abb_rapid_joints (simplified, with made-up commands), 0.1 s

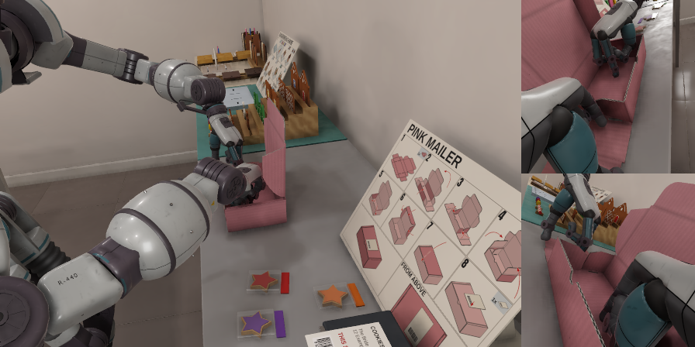R joints 43 50 -46 117 64 -38 -9, 585 -70 18, 13 32 -94, 55 76 34, 0, tips 30 54 100, 26 59 154, 8 54 93. L joints 63 59 -66 120 73 -50 2, 534 125 28, -15 -11 -98, -59 81 0, 44, tips 21 -14 150, 22 -103 151, 8 -54 93. Torso joints 513. Base. Camera 518 -1003 571, 10 89 -45, 99 -15 -9
T_ROB_R: MoveAbsJ [42.7,49.8,-46.2,116.8,63.7,-38.1,-9.0], v10, fine, tool0;
T_ROB_R: g_MoveTo 0.0;
T_ROB_R: Set_thumb [29.8,54.3,99.9];
T_ROB_R: Set_index [25.8,59.4,153.6];
T_ROB_R: Set_middle [8.2,54.1,93.1];
T_ROB_L: MoveAbsJ [62.8,59.0,-65.6,119.7,72.7,-49.7,2.4], v10, fine, tool0;
T_ROB_L: g_MoveTo 44.3;
T_ROB_L: Set_thumb [20.5,-13.7,150.2];
T_ROB_L: Set_index [21.6,-102.5,150.8];
T_ROB_L: Set_middle [8.1,-54.3,93.0];
Set_torso [513.1];
Set_base [0.0,0.0,0.0];

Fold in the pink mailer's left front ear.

T_ROB_R: MoveAbsJ [42.7,49.0,-46.9,115.5,62.8,-38.6,-9.3], v150, fine, tool0;
T_ROB_R: Set_thumb [29.2,54.7,100.6];
T_ROB_R: Set_index [24.8,62.4,154.6];
T_ROB_R: Set_middle [8.2,54.1,93.0];
T_ROB_L: MoveAbsJ [63.4,59.9,-65.7,119.6,73.0,-49.6,1.4], v150, fine, tool0;
T_ROB_L: g_MoveTo 44.9;
T_ROB_L: Set_thumb [20.6,-13.8,150.2];
T_ROB_L: Set_index [21.5,-102.5,150.6];
T_ROB_L: Set_middle [8.2,-54.3,92.3];
Set_torso [512.0];
Set_base [-0.2,0.0,0.0];
